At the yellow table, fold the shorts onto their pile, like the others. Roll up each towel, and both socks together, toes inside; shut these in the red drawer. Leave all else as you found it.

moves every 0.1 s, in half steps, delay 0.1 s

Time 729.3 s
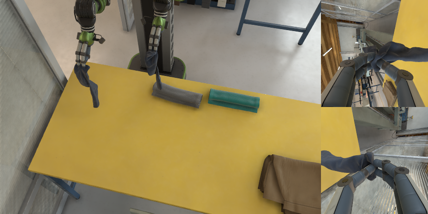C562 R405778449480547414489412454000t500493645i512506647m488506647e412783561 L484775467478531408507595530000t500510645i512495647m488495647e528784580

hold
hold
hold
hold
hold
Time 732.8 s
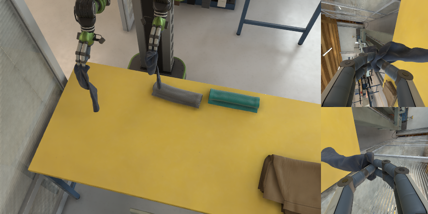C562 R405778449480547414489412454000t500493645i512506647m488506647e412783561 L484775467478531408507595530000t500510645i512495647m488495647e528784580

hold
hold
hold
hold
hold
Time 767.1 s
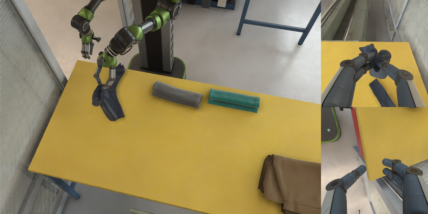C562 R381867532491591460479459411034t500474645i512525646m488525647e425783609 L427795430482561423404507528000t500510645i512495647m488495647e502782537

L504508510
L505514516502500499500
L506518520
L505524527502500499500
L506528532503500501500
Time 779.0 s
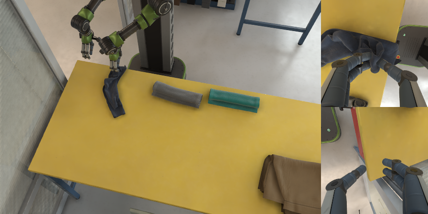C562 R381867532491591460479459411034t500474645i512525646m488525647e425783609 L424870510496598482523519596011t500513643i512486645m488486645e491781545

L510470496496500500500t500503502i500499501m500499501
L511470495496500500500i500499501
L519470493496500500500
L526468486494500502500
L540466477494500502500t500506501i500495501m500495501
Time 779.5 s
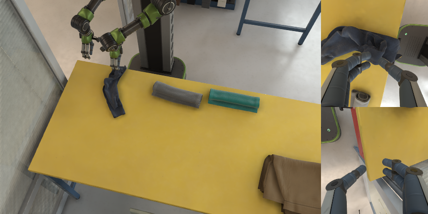C562 R381867532491591460479459411034t500474645i512525646m488525647e425783609 L426864509496598479522521595015t500516645i512484646m488484646e495782547

L550466471492500503500
L559466465492500503500
L565466461492500503500t500502500
L570468458492500503500
L572472457491500501500m500499500
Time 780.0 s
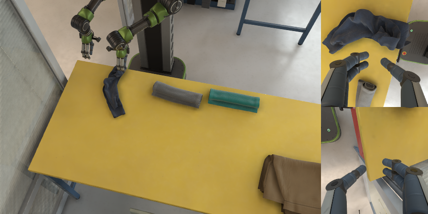C562 R381867532491591460479459411034t500474645i512525646m488525647e425783609 L438857501494596474522527594025t500522646i512480647m488480647e506785551

L572476457491500501500
L570480458493500500500
L568482457494500502500
L565486457494500502500
L566488455
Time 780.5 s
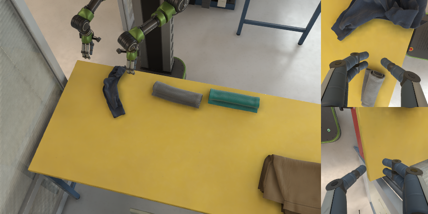C562 R381867532491591460479459411034t500474645i512525646m488525647e425783609 L451853493492595470522531592026t500522646i512480647m488479647e511786554

L566488455494498499500
L568488454494498499500
L570490453494500499500
L573492451496500500500
L575492450496500500500
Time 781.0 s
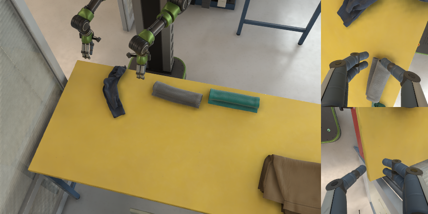C562 R381867532491591460479459411034t500474645i512525646m488525647e425783609 L466851483492594467522534591026t500522646i512480647m488479647e515786556

L572492452496500500500
L566494455496500500500
L556496462
L545498469
L528498480497500499500
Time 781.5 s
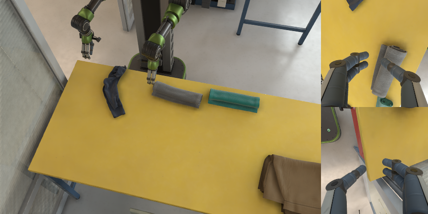C562 R381867532491591460479459411034t500474645i512525646m488525647e425783609 L480850473491593465521536591026t500522646i512480647m488479647e516786556

L515498490
hold
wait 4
L499500503
hold
L498500501
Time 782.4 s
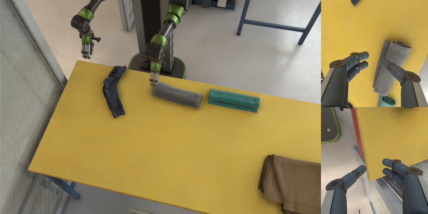C562 R381867532491591460479459411034t500474645i512525646m488525647e425783609 L482850471492593464522537590026t500522646i512480647m488479647e516786555

hold
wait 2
R504500502498500501500t500495500i500505500m500505500
R508500505497500502500t500492500i500508500m500508500
R513500506494500502500
R516498506492500503500
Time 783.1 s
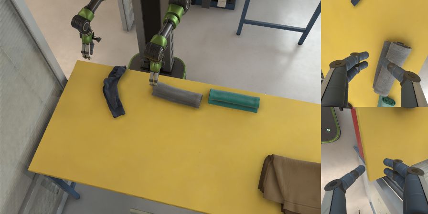C562 R382868532490591459479458412045t500468645i512530647m488530647e425783611 L482850471492593464522537590026t500522646i512480647m488479647e516786555

R520500506489500502500
R526500507488500503500
R530502507486500504500
R533504507484500505500
R533504507483500504500
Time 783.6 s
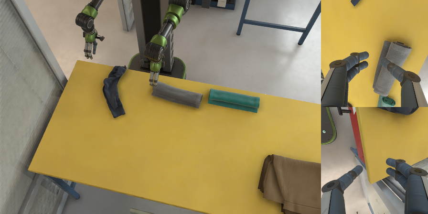C562 R386868533489588453480452415050t500466645i512533647m488533647e427781616 L482850471492593464522537590026t500522646i512480647m488479647e516786555

R534504509483500504500
R533504507483498503500
R533506507483500503500
R532506506484500505500
R532506506486500504500
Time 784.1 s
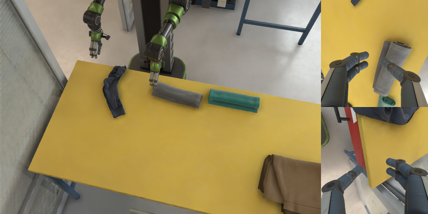C562 R393869534486581442481441422050t500466645i512533647m488533647e426777626 L482850471492593464521537590026t500522646i512480647m488479647e516786555

R533506503486500504500
R533506503485498502500
R532508501485498502500
R531508504485500502500
R530510502486500504500
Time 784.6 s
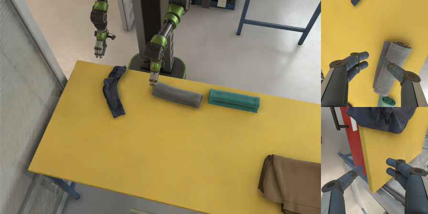C562 R399870534485575435483433427050t500466645i512533647m488533647e421775631 L482850471492593464521537590026t500522646i512480647m488479647e516786555

R530510502486500504500
R530512502486500504500
R530514502485500502500
R530516502485500502500
R532516501485498502500
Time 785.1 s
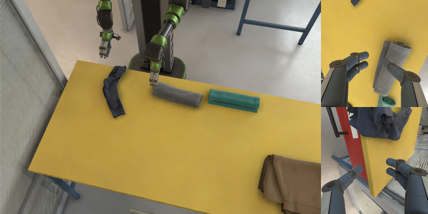C562 R405872535482567428485426435050t500466645i512533647m488533647e409774635 L482850471492593464522537590026t500522646i512480647m488479647e516786555

R532518501488498503500
R531518500488500503500
R529518501488500503500
R529518501487500501500
R531518500488500503500
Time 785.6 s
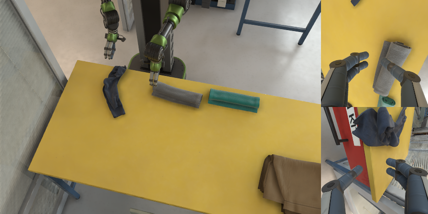C562 R411876534481559422487420442050t500466645i512533647m488533647e392774629 L482850471492593464522537590026t500522646i512480647m488479647e516786555

R529518498488500503500
R529518498488500503500
R529518498488500503500
R531516497488500503500
R528516496488500503500
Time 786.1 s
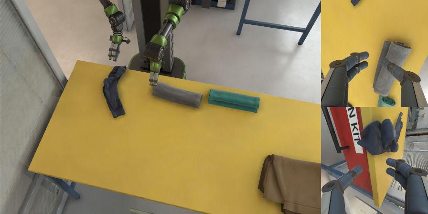C562 R417880534480552417489414450050t500466645i512533647m488533647e382777616 L482850471492593464522537590026t500522646i512480647m488479647e516786555

R530516495488500503500
R530518495489500502500
R532516491489500502500
R533516489488500503500
R530516488488500503500
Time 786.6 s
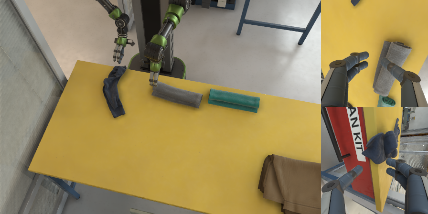C562 R424884532479543412491410458050t500466645i512533647m488533647e383781602 L482850471492593464522537590026t500522646i512480647m488479647e516786555

R527514487489500502500
R520512487
R514510484496500500500
R507508481
R503506479
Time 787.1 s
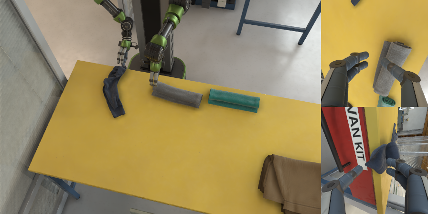C562 R428886529479538410492407463050t500466645i512533647m488533647e388783598 L482850471492593464522537590026t500522646i512480647m488479647e516786555

R499502479
R499500479
R496500483
R497500488
R498500494
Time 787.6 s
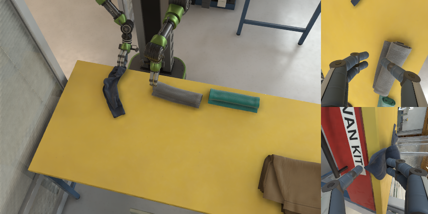C562 R428887524479537410491407464050t500466645i512533647m488533647e392784599 L482850471492593464521537590026t500522646i512480647m488479647e516786555

R501500497
hold
hold
hold
R501498502t500505500i500495500m500495500
R501496502
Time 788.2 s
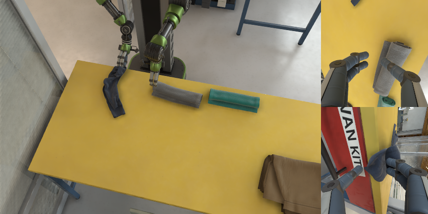C562 R428887523479537410492407464050t500466645i512533647m488533647e393784599 L482850471492593464522537590026t500522646i512480647m488479647e516786555

R499496503502500499500t500505500i500495500m500495500
R499496503t500505500i500495500m500495500
R500496504503500501500t500505500i500495500m500495500
R502494503t500505500i500495500m500495500
R502494503t500505500i500495500m500495500
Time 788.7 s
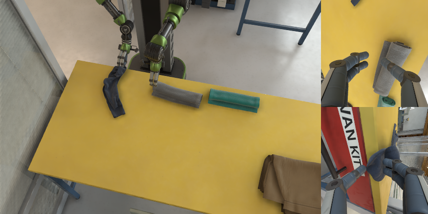C562 R428887524479538410491408463034t500474645i512525647m488525647e392784600 L482850471492593464522537590026t500522646i512480647m488479647e516786555

R501494502t500505500i500495500m500495500
R499494503502500499500t500505500i500495500m500495500
Rt500505500i500495500m500495500
R502494503t500505500i500495500m500495500
Rt500505500i500495500m500495500
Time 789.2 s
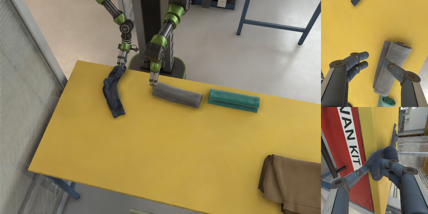C562 R428886524479539410491408462019t500481645i512518647m488518647e391783601 L482850471492593464522537590026t500522646i512480647m488479647e516786555

R502494503t500505500i500495500m500495500
R500496504503500501500t500505500i500495500m500495500
R499494503t500505500i500495500m500495500
R501494502t500505500i500495500m500495500
Rt500505500i500495500m500495500
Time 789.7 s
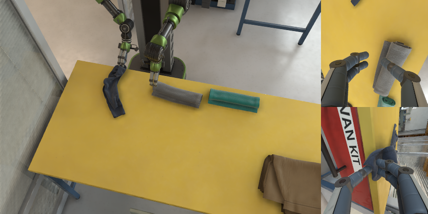C562 R428884524479540411491409461004t500489646i512511647m488511647e390783602 L482850471492593464522537590026t500522646i512480647m488479647e516786555

R502496503t500505500i500494500m500494500
Rt500506499i500494499m500493499
Rt500505499i500493499m500492499
Rt500502499i500492499m500494499
Rt500504498i500496498m500495498
Rt500511495i500492496m500490495
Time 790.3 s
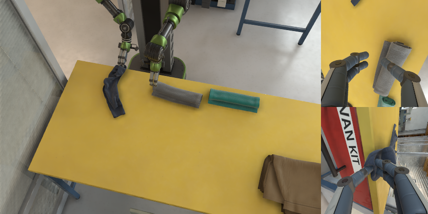C562 R428884525479540411491409461001t500489647i512507648m488508649e390783602 L482850471492593464522537590026t500522646i512480647m488479647e516786555

Rt500518492i500488494m500486493
Rt500521490i500485493m500483492
hold
hold
R500500500
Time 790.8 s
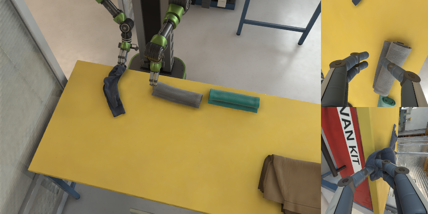C562 R428884525479540411491409461000t500492646i512506647m488507648e390783602 L482850471492593464521537590026t500522646i512480647m488479647e516786555

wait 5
R500496500506500498500
R500490500510500496500
R499482498517500494500
R498476497525500494500
R498470494531500492500
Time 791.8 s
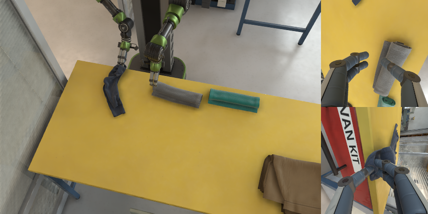C562 R428882524480547414490412454000t500492646i512506647m488507648e389782606 L482850471492593464522537590026t500522646i512480647m488479647e516786555

R498468494532500491500
R499470491534500490500
R499472491534500490500
R500476488536500489500
R499476487536500489500
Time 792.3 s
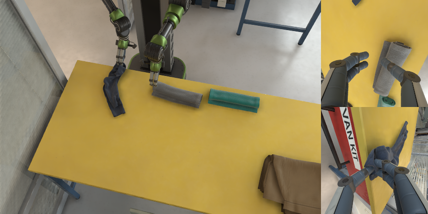C562 R428877523483567428484426435000t500492646i512506647m488506647e395781613 L482850471492593464521537590026t500522646i512480647m488479647e516786555

R499478484537500491500
R497480481537498491500
R496482479537498491500
R495484477537500491500
R496488479535500492500
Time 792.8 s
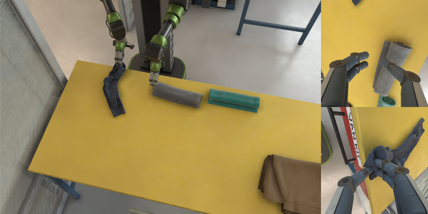C562 R427874520488583446481445419000t500492646i512506647m488506647e402783610 L482850471492593464522537590026t500522646i512480647m488479647e516786555

R496492479537500491500
R493496478537500491500
R492498477540500491500
R494498475540500491500
R494498475540500491500
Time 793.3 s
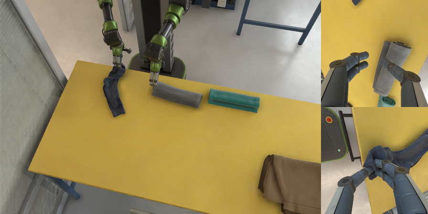C562 R426873516494595470478470407000t500492646i512505647m488506647e409786596 L482850471492593464522537590026t500522646i512480647m488479647e516786555

R494498475535500492500
R494498475532500491500
R493498478529500493500
R494500480526500493500
R495506482523500495500
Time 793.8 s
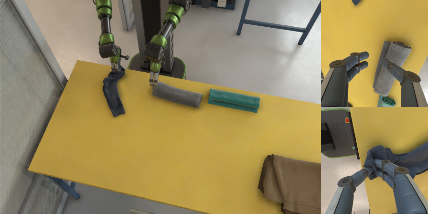C562 R425873511499600495478495403000t500492646i512505647m488506647e412786577 L482850471492593464521537590026t500522646i512480647m488479647e516786555

R495508482521500496500
R495510484518500495500
R496510486515500498500
R498510489511500498500
R498506494508500497500
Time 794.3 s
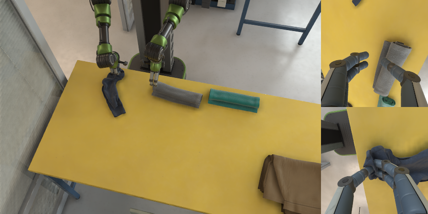C562 R424875507503599511478512403000t500492646i512505647m488506647e413783560 L482850471492593464521537590026t500522646i512480647m488479647e516786555

R498504497
hold
hold
hold
hold
hold
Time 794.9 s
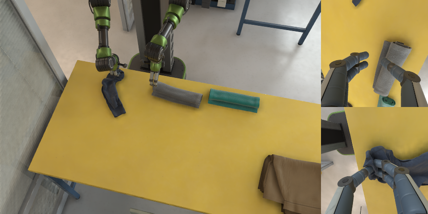C562 R424876506504599514478515404000t500492646i512505647m488506647e413782557 L482850471492593464521537590026t500522646i512480647m488479647e516786555

hold
R499500503
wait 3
R497496499498500501500
R498492497
R496488493497500502500
R496486490495500503500
R495488489
R496490486
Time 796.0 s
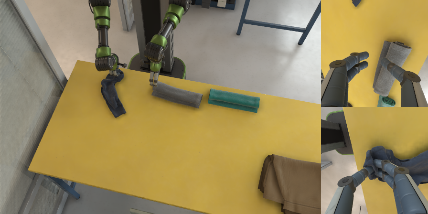C562 R423874505503599512478513403000t500492646i512505647m488506647e413782558 L482850471492593464521537590026t500522646i512480647m488479647e516786555

R494492483
R492494484
R491494482
R493496481
R493498481
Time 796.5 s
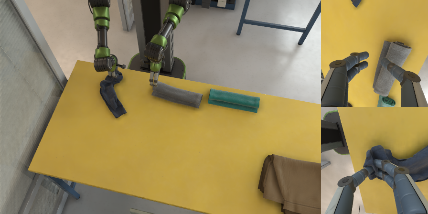C562 R422873501502599511478512403000t500492646i512505647m488506647e413781555 L482850471492593464521537590026t500522646i512480647m488479647e516786555

R494498483
R493502485502500499500
R495504484
R494512487504500500500
R495514489504500500500
